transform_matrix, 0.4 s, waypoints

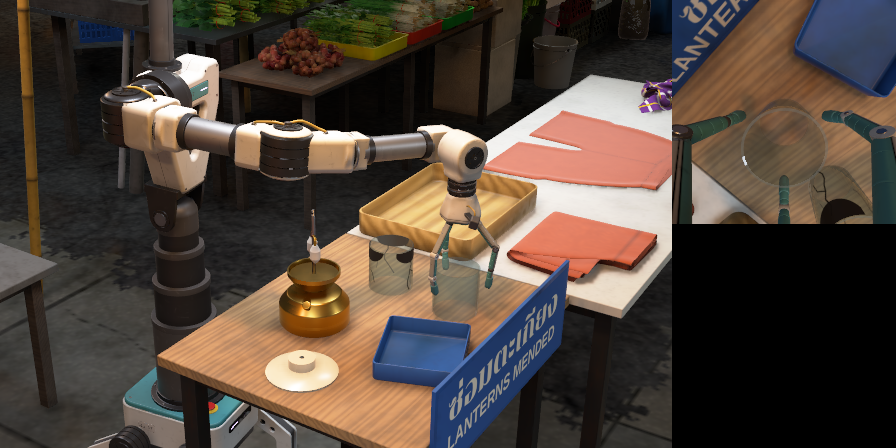R 706 10 76, 0 0 -100, -99 -15 0, 121, tips 0 -67 199, 58 34 200, -58 34 200. Base. Camera 1296 -1847 1092, -39 82 -42, 90 43 0
matrix: 0.153 -0.988 -0.005 0.706 -0.988 -0.153 0.000 0.010 -0.001 0.005 -1.000 0.076; gripper: 0.121; thumb: 0.000 -0.067 0.199; index: 0.058 0.034 0.200; middle: -0.058 0.034 0.200
base: 0.000 0.000 0.000

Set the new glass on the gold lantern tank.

matrix: 0.153 -0.988 -0.005 0.707 -0.988 -0.153 0.000 0.010 -0.001 0.004 -1.000 0.075; gripper: 0.086; thumb: 0.000 -0.048 0.199; index: 0.040 0.023 0.200; middle: -0.039 0.023 0.200
